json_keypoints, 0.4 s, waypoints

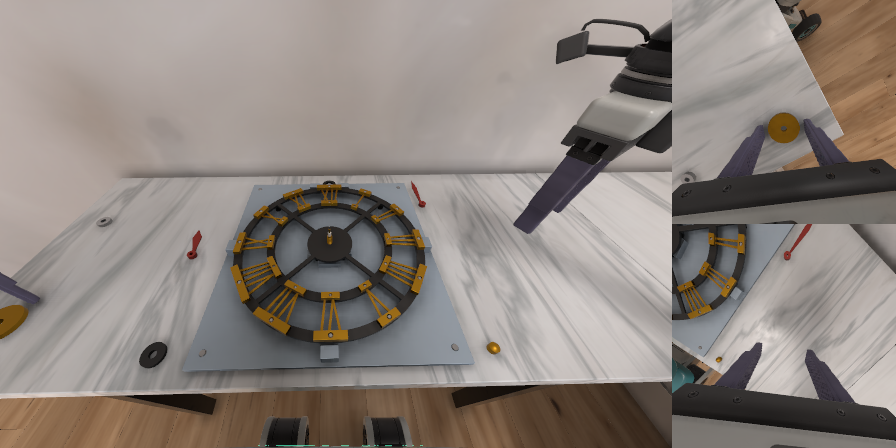R 405 -320 117, 0 0 -100, 52 -86 0, 77. L 280 509 17, 0 0 -100, -93 36 0, 70. Base. Head 0 46. Camera 151 0 353, 70 0 -72, 0 -100 0
{"right": {"points": [404.7, -319.3, 237.0, 379.5, -278.1, 116.9, 429.8, -361.2, 117.1]}, "left": {"points": [279.9, 509.5, 136.7, 237.5, 525.6, 16.9, 321.5, 492.9, 16.6]}, "base": [0.0, 0.0, 0.000], "head": [-0.001, 0.800]}

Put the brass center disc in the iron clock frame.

{"right": {"points": [404.7, -319.4, 236.9, 379.5, -278.1, 116.9, 429.8, -361.2, 117.0]}, "left": {"points": [280.3, 509.3, 135.0, 252.0, 519.9, 15.1, 308.0, 498.1, 15.0]}, "base": [-0.1, 0.0, 0.000], "head": [-0.002, 0.800]}
